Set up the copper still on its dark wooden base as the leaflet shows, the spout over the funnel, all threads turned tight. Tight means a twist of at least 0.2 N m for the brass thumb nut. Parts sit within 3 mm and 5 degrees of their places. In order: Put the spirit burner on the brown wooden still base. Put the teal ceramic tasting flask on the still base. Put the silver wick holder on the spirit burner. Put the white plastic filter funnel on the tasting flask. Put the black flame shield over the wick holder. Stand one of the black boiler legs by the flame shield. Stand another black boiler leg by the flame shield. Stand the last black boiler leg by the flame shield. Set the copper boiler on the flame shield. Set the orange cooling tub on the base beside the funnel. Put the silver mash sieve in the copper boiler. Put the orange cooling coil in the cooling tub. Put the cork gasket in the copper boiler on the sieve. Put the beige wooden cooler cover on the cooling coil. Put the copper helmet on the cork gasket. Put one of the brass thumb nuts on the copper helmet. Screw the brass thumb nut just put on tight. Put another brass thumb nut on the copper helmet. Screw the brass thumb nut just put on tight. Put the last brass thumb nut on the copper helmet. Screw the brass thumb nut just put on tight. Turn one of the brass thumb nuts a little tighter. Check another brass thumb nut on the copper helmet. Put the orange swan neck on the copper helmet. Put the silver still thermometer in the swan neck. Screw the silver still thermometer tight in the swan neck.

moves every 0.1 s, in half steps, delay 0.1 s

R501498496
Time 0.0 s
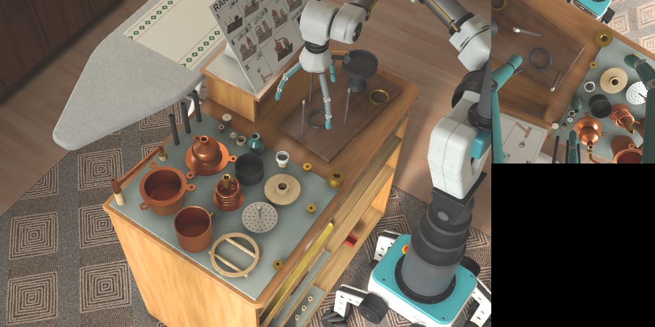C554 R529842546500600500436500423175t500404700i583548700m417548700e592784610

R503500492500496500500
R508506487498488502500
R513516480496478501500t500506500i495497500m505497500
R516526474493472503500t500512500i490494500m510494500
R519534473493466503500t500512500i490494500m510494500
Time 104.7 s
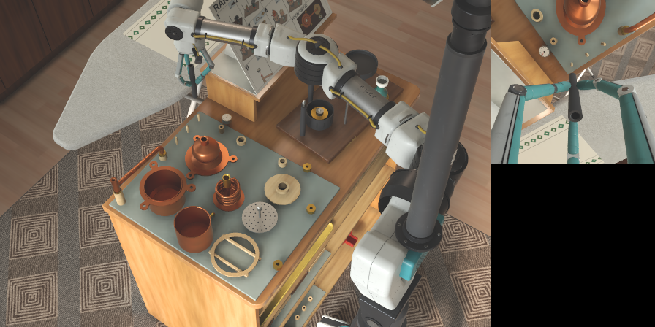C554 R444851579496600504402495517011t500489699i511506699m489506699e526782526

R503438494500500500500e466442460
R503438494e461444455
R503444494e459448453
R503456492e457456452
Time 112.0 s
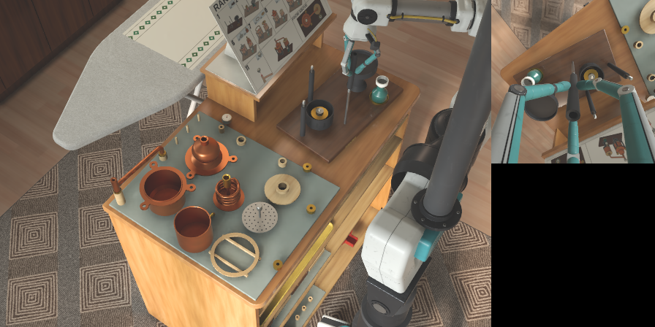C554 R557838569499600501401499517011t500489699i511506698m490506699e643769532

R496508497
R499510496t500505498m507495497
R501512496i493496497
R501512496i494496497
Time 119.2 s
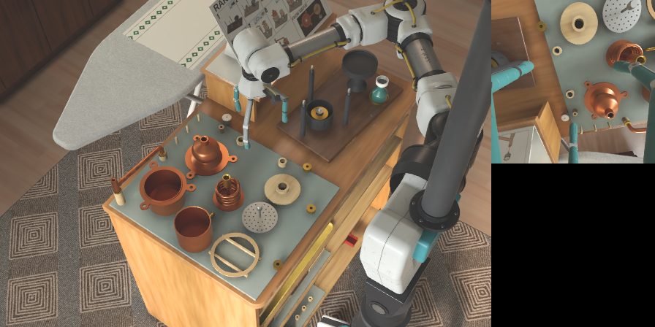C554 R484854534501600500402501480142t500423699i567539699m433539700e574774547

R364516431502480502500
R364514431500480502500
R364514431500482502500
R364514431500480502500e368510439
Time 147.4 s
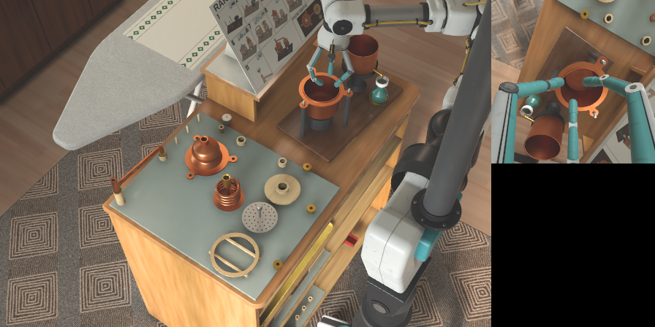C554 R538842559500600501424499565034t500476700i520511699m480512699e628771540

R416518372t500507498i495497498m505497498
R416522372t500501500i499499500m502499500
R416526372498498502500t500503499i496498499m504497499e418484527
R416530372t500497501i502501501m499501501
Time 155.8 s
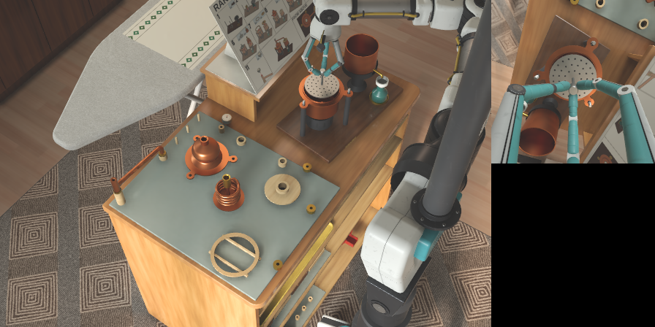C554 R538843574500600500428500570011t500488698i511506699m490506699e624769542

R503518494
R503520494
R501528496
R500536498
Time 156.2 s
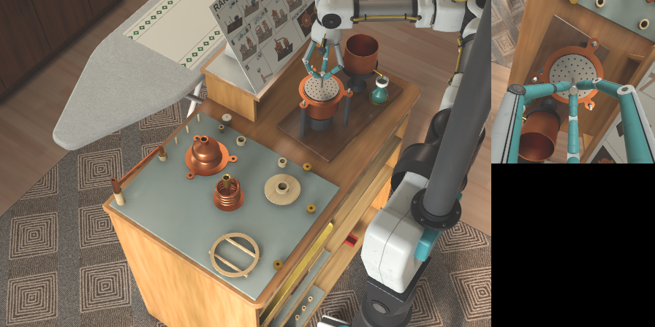C554 R538847574499600500428499570011t500488698i511506699m490506699e625770541

R500550498
R501562496
R501566496t500509497i488492495m512493495
R501564496
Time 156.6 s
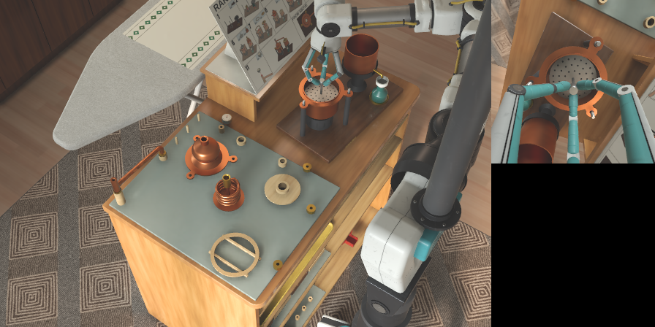C554 R538856574499600500428499570011t500488698i511506699m490506699e624772541

R501548496
R501534496
R501522496
R501514496
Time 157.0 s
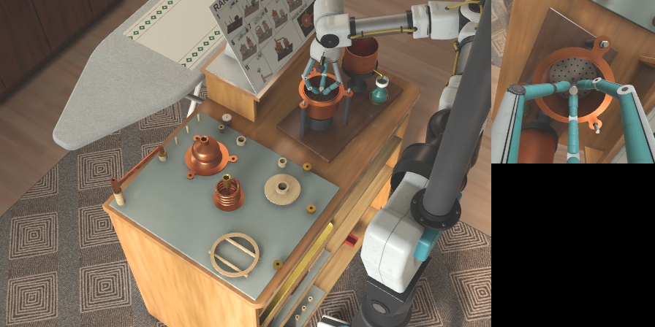C554 R538863574499600500428499570011t500488698i511506699m490506699e624773542

R498508498
hold
hold
hold
Rt500504499i494496498m506497498
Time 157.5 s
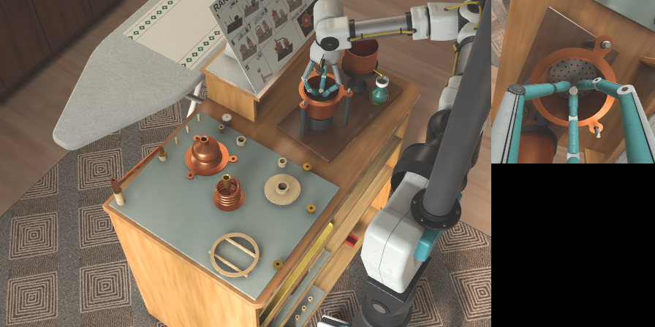C554 R538864574499600501428499570013t500487699i512507699m489506699e623774542

Rt500501500i500500501m500500501
Rt500499500i501500500m499500500
Rt500498500i501501500m499501500
Ri502501499m498501499
Rt500497500i502501500
Rt500494500i505503500m494503500
hold
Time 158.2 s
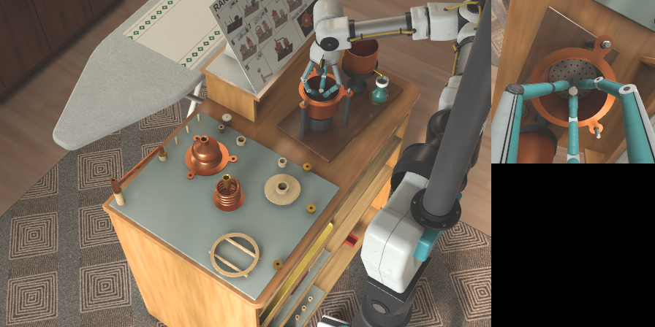C554 R538865574499600500428499570018t500484699i514508699m487507699e623774542

Rt500496501m495503501
hold
R501486496i501501500
R501468496
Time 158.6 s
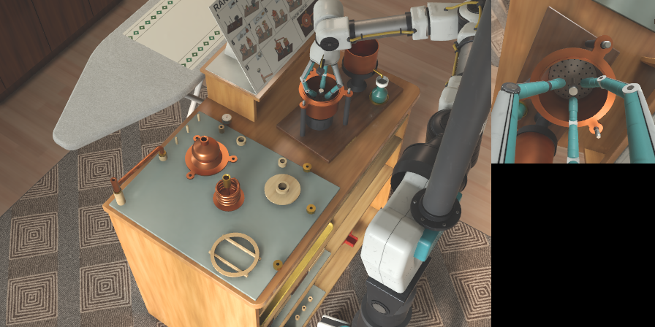C554 R538865574499600500428499570029t500479700i518510699m482511700e623774542

R497442493
R488418486
R467412464t500497500i503502501m497502500
R439426439e465482514
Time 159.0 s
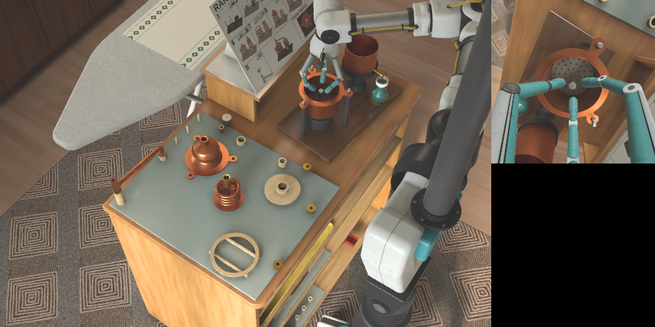C554 R536854572498600501428498570031t500478700i519511699m481511700e624772542

R417446417498498500500i502501500m498501500
R403460403
R397466398
R396472395
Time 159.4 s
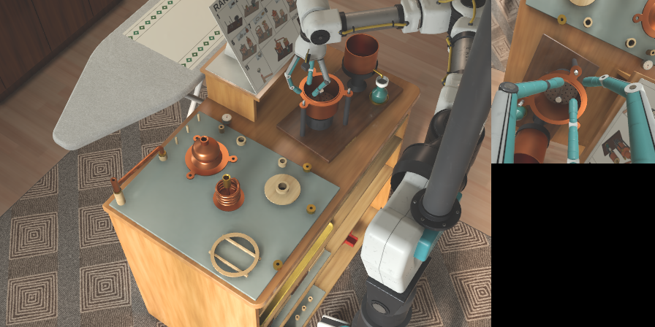C554 R522847559499600500428499569036t500476700i521512699m479512700e614770545

R396478395500498500500
R396486395e402494516
R396494393e392492512
R394502393500498500500
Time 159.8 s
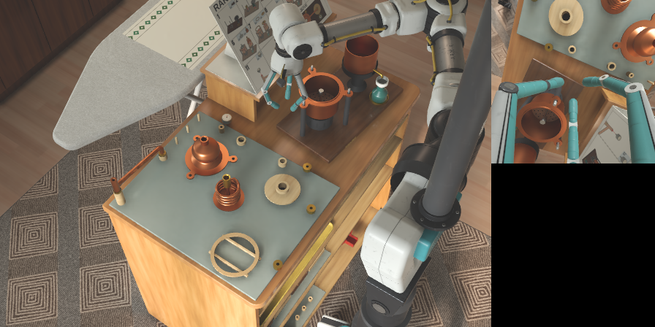C554 R506845543499600500427499569036t500476700i521512699m479512700e598769548

R396510393
R396518395
R397528398
R397534398500498500500
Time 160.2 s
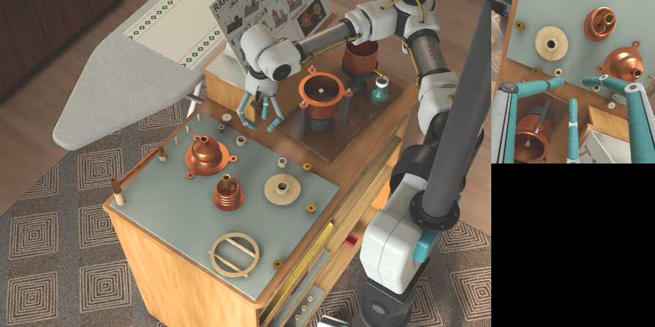C554 R490847527500600500427500568036t500476700i521512699m479512700e579770548

R399538398e384522479
R399540398e383518472
R410550408
R427564425
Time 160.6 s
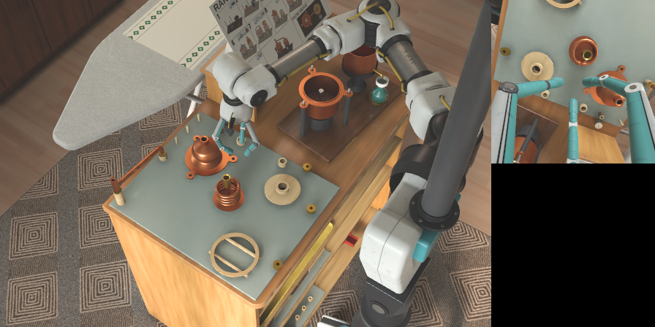C554 R474854512500600500426500568036t500476700i521512699m479512700e559773543

R452570449
R474566471
R490548488
R499528494
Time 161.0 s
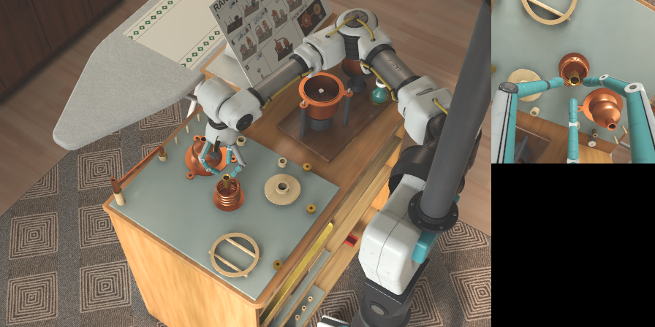C554 R468865506500600500426500568036t500476700i521512699m479512700e552779540

hold
hold
hold
hold
R498510498
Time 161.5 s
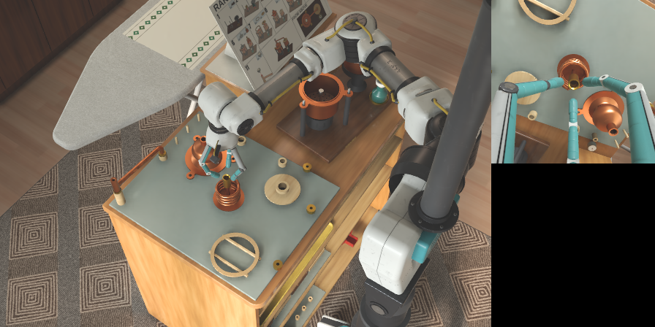C554 R468866506500600500426500568036t500476700i521512699m479512700e552780540

R498522500500498500500
R498532500
R500534500
R500532498500500500500
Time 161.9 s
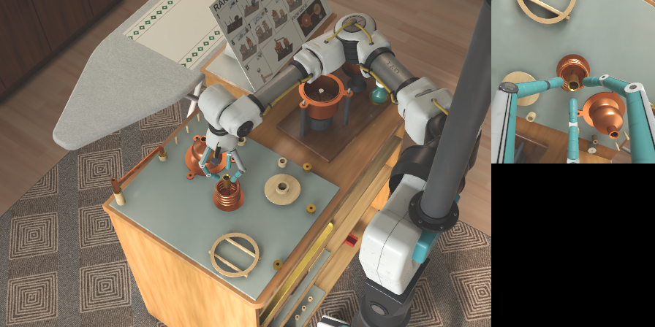C554 R468870506500600500426500567036t500476700i521512699m479512700e552782540

R501528496
R501520496
hold
hold
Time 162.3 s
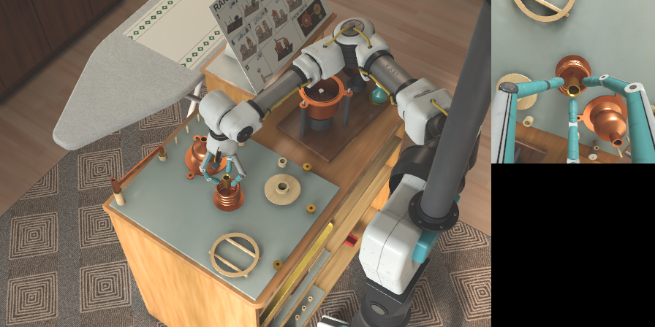C554 R468874506500600500426500567036t500476700i521512699m479512700e552784539

Rt500504500i498499500m503498500
Rt500509500i493496500m507496500
Rt500502500i499499500m502499500
Rt500506498i492495498m508495498
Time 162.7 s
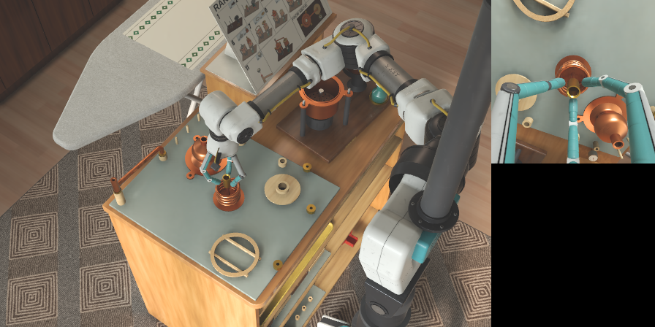C554 R468875506500600500426500567025t500482700i517510699m483510700e552784539

Rt500503500i498499500m502499500
Rt500505500i497498500m504498500
Rt500499500m501499500
Rt500506497i491495497m510494496
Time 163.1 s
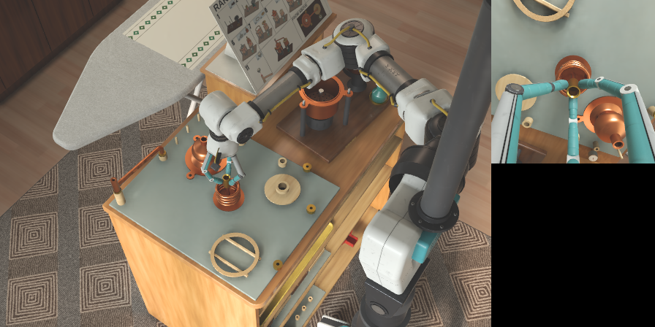C554 R468875506500600500426500567017t500485699i513507699m487507699e552784539

Rt500513494i483490493m518489492
Rt500517494i480489491m521488491
Rt500515495
Ri481490492m521488491
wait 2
R500478498
R500456498e505474505
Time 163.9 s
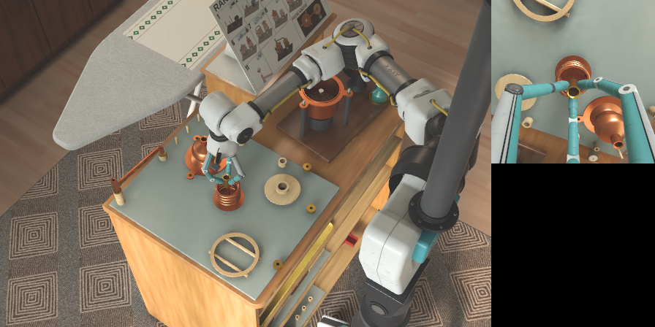C554 R468875506500600500426500567015t500486698i512506698m487507699e552784539

R502420500e507456507
R509392506
R528382525
R551386547500502498500i481491492m521487490
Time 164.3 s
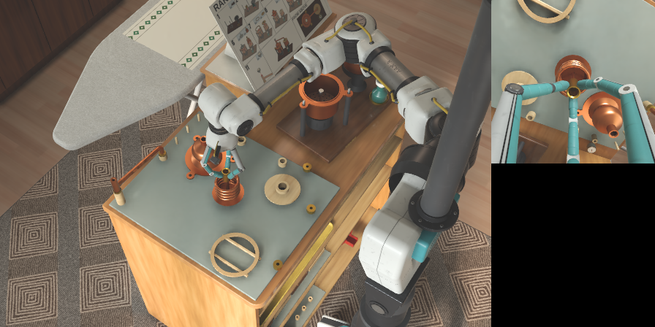C554 R468863507499600500426500567015t500487698i512506698m487508699e554777541

R574404567
R588418582498504498500
R595428589e617464528
R596430591500504500500e620466522
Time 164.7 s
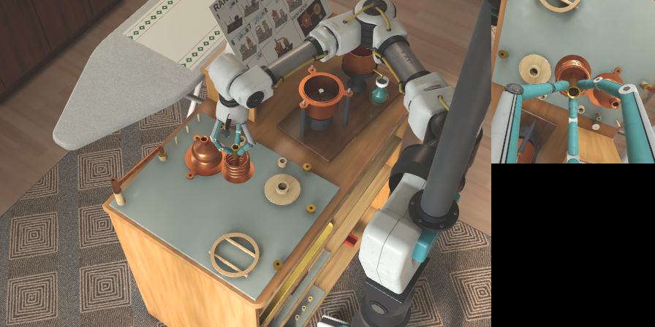C554 R479849517500600500427500568015t500486698i512507698m487507698e569771546

R598432591e617468516
R597432589500504498500i481492492
R597434589500504498500
R596438591500504498500
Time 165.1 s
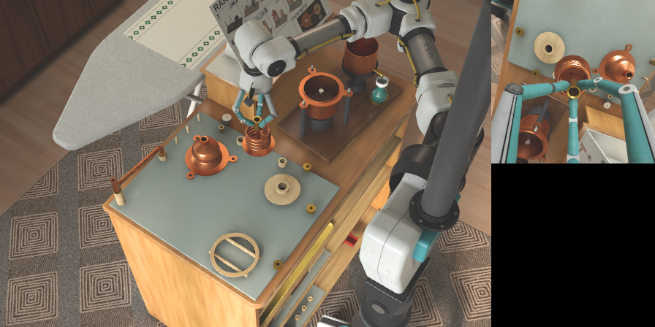C554 R494839533499600500428500569015t500487698i512507698m487507698e587766548

R598440593
R600442594500504500500
R602446594
R602450594500504498500
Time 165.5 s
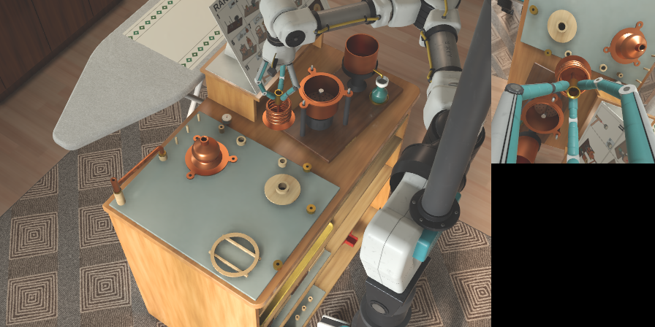C554 R509830548499600499429500571015t500487698i512507698m487507698e603765547

R604454596500504498500e584492482
R601456598
R603460598502504498500
R604462596502504500500
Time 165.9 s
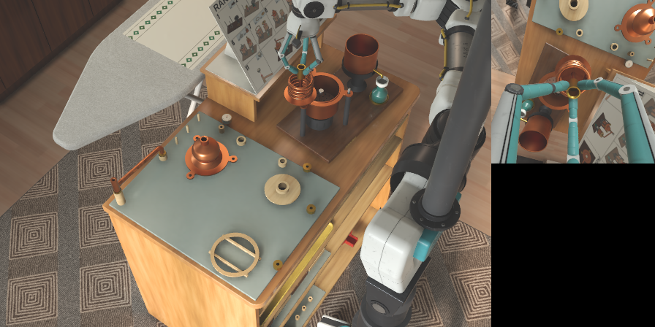C554 R525824564500600499431500572015t500487698i512507698m487507698e615764544

R605468597
R605470599500504500500
R607474599500504498500
R607476601500504498500
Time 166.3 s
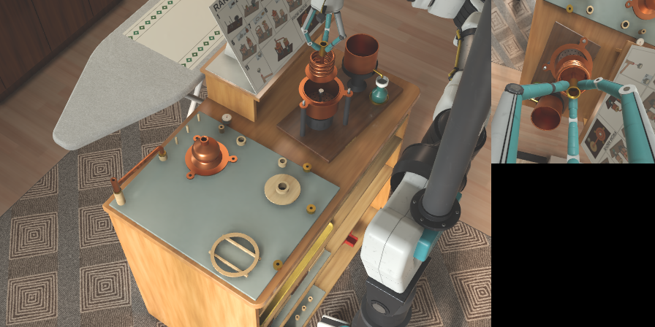C554 R541819580499600499432500573015t500487698i512507698m487507698e624765541

R607478599502504498500
R607478599
R607480599502504498500i481492493m522486490
R600486594
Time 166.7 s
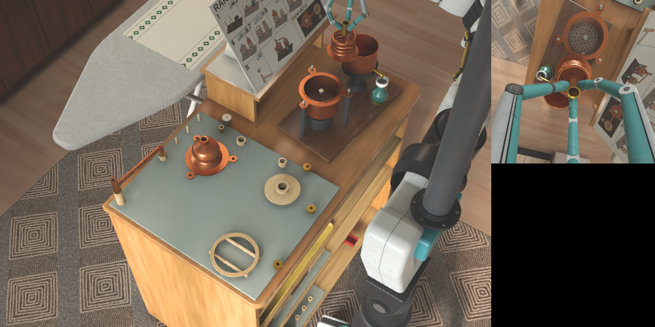C554 R558816596499600499434500575015t500487698i512507698m487507698e628766540

R579516572
R551546545
R527558521
R511552506
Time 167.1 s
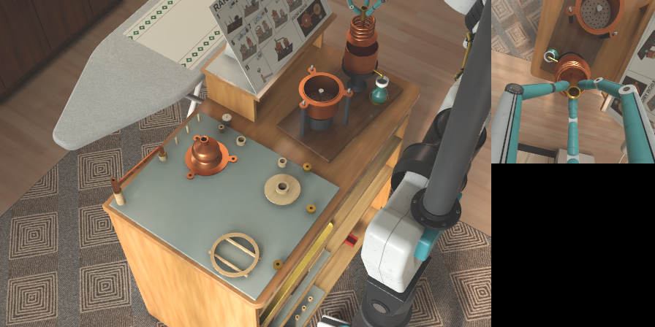C554 R569820608500600499434501575015t500487698i512507698m487507698e629767539

R502532498
hold
hold
hold
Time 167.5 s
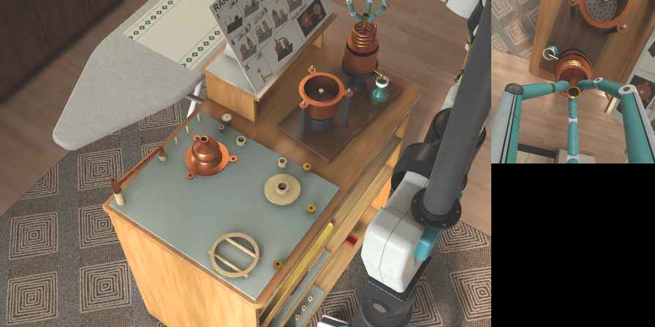C554 R570826609500600500434500575015t500487698i512507698m487507698e630768539

hold
hold
hold
R501494494
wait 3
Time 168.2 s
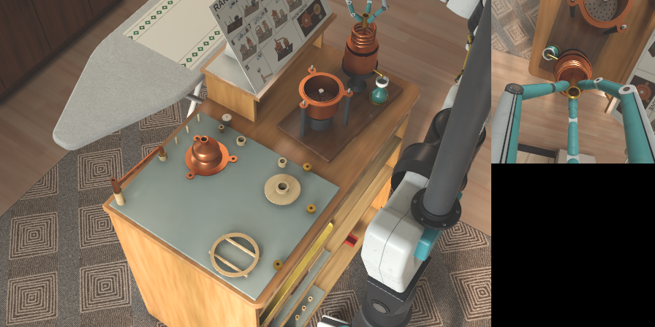C554 R570826608500600500434500575015t500487698i512507698m487507698e630768539

R501498492502502502500
R502502490503502505500t499513496i481492493m523487490
R504510490
R503516492
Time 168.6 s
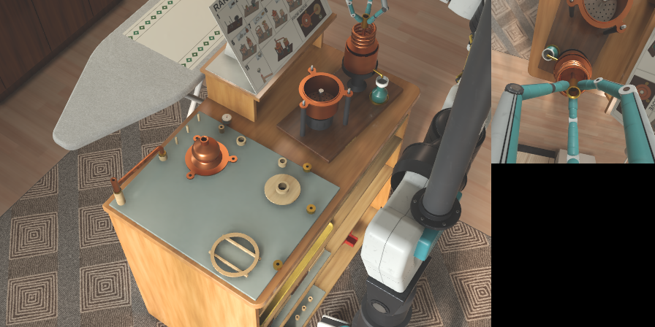C554 R570827608499600501435499576015t500487698i512507698m487507698e632768538

R501526494
R499534496
R499550496
R501562496
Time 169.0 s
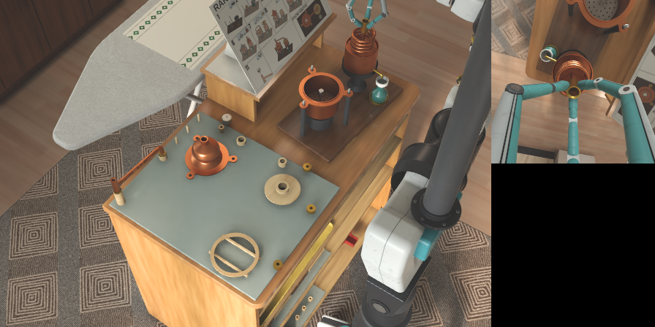C554 R570833608498600501435498576015t500487698i512507698m487507698e633769538

R501570496
R501568496
R501554496
R501538494
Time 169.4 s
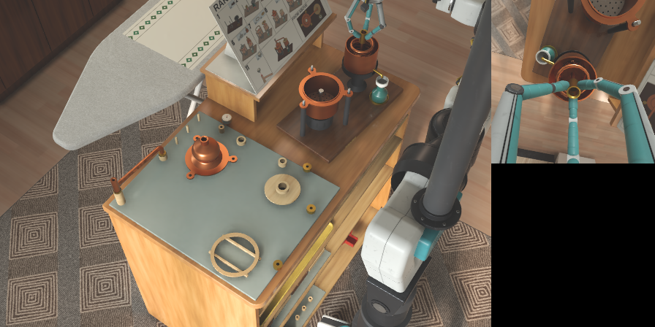C554 R570844608498600501435498576015t500487698i512507698m487507698e633770537

R501524496
R501516496
R501508496
hold
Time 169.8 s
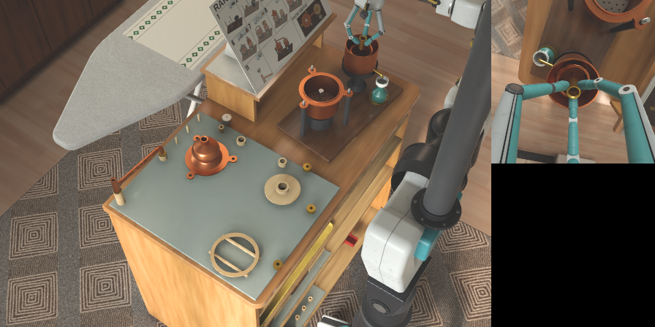C554 R570848608498600501435498576015t500487698i512507698m487507698e633771537

Rt499513496m523487489
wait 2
R501498496t500506498i490496497m512493495
Rt500500499i500500501m500500501
Rt500499500i501500500m499500500
Rt500499500i501501500m499501500
Rt500498500i501501499m499501499
Rt500497500i502501500m498501500
Rt500493501i506503500m495503500
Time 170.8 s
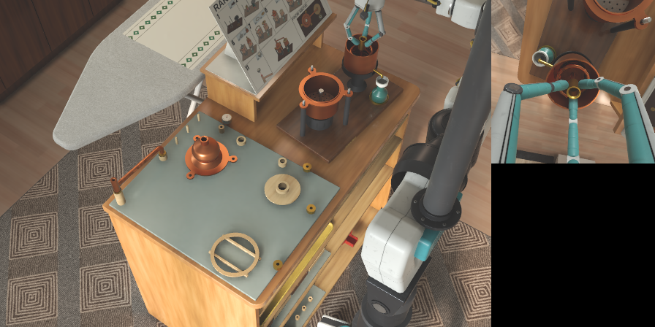C554 R570848608498600501435498576021t500484698i514508699m485509699e634771537

Rm495503501
Rt500495501i505503501
Rm498501500
R499486496
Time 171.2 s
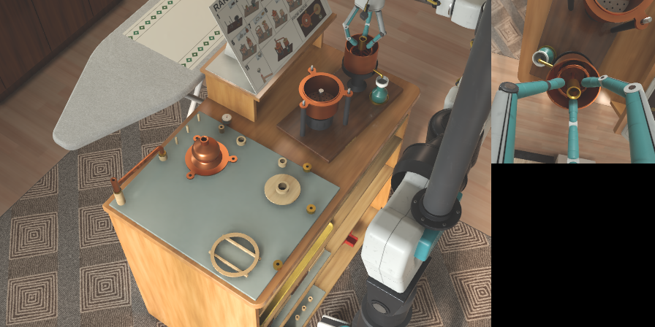C554 R570848608498600501435498576034t500477699i521512700m480512699e633771537

R499466496t500499500m499500500
R495442491
R491418482
R475422457500498500500t500494500i505503500m495503500
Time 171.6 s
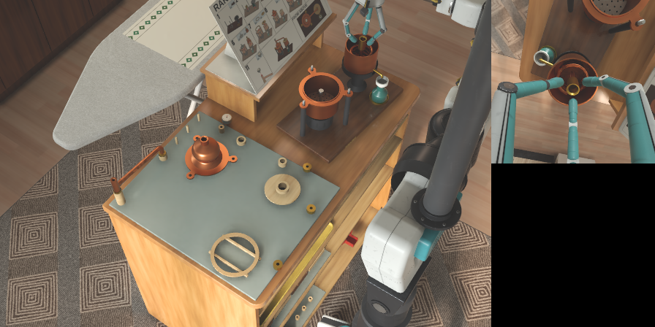C554 R570842607498600501435498576036t500476699i521512700m479512699e634770537

R454448425500496500500t500489500i510506500m490506500
R434480398t500485500i514508500m486508500
R422502382500494498500t500484500i515509500m485509500
R418510375t500483500i515509500m485509500
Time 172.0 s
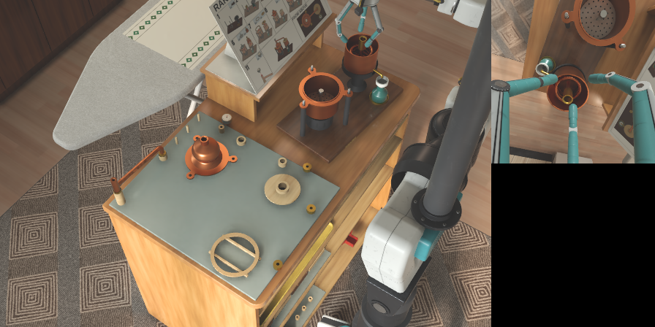C554 R561836594498600502434498575069t500459699i535520700m465520699e635770536

R416512372498494500500t500483500i515509500m485509500
R416514370t500483500i515509499m485509500
R416516370498494502500t500483500i515508499m485509500
R416516370t500483500i515508500m485509500
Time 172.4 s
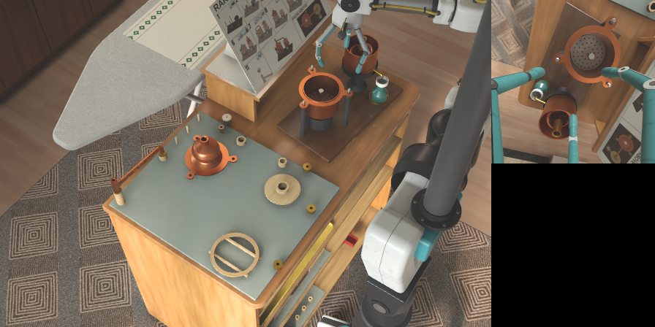C554 R548839575499600502432498573114t500436700i554532699m445532700e634770537

R416518372498494500500t500487500i512507500m488507500e464502518
R416518372i507504500e456502523
R416522372498494500500e447502524
R418524373
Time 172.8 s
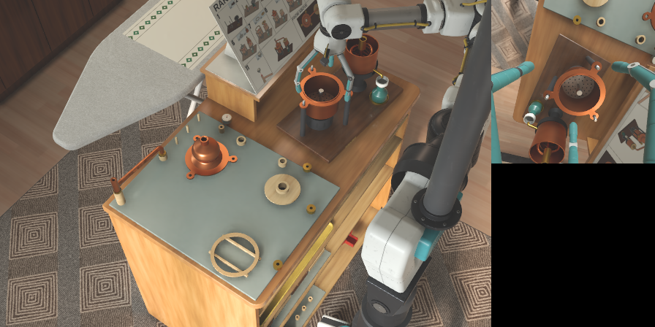C554 R535842555499600501430498571140t500424700i566538700m434538700e626771541

R420526373498494500500
R420530375
R418532375500494500500
R418534375
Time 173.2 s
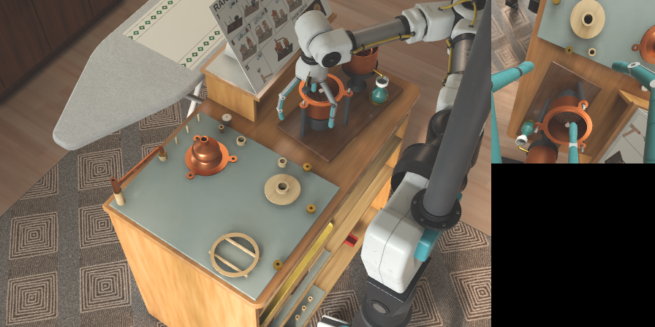C554 R522847536499600501428499569140t500424700i566538700m434538700e614773545

R420538375500494502500e400522518
R419540377498494502500e396520515
R421544375
R419544377498494500500
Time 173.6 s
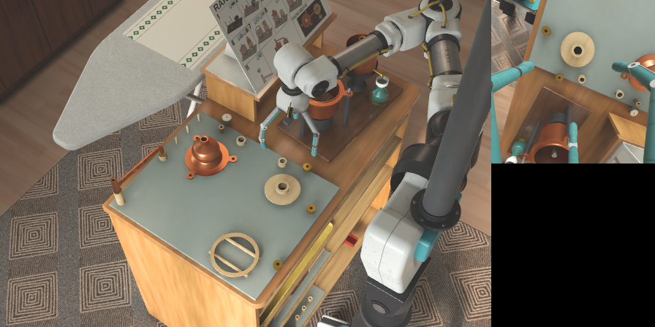C554 R510853517499600501426499567140t500424700i566538700m434538700e596777548

R421546377
R421550379500494500500
R423552380
R421552379500494502500
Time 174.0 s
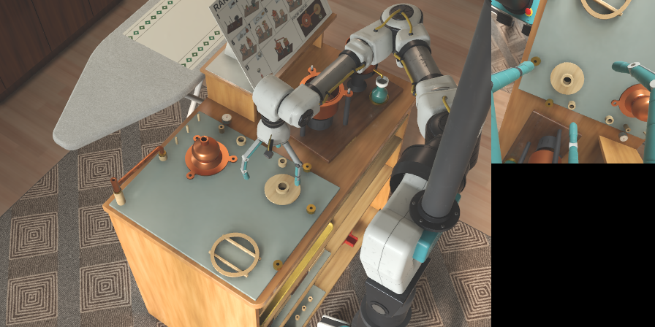C554 R497861499500600501424500565140t500424700i566538700m434539700e574783546

R423552380e380544464
R423554380500494502500e380542456
R422552382
R423554380500494502500
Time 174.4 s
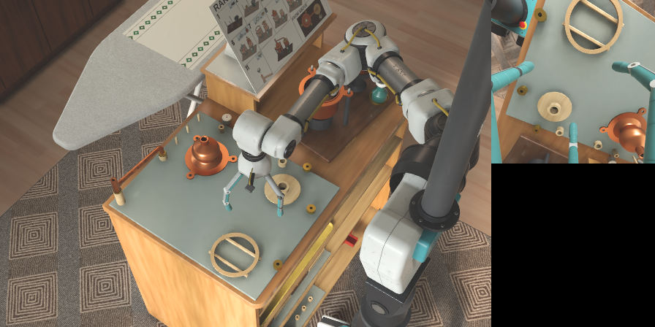C554 R485870480500600501422500563140t500424700i566538700m434539700e554790539

R421554379
R429560391500496502500
R444572412500496500500
R462576439e453544452
